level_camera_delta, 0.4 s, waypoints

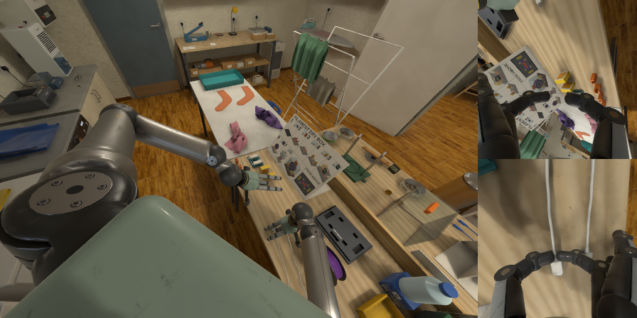R 224 824 217, -5 100 -1, -98 -5 -17, 1, tips 0 -13 129, 23 89 139, 0 6 131, -23 89 140. L 86 630 365, 49 81 31, -87 43 24, 20, tips 0 20 128, 23 -103 129, 0 -18 130, -23 -101 131. Base. Camera 837, 0 78 63, 100 0 0

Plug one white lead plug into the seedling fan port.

R505457501504504499499t500505498i500492504m500492496r500501499 L500500500500500500501t500500500i500500500m500500500r500497497 B500500500
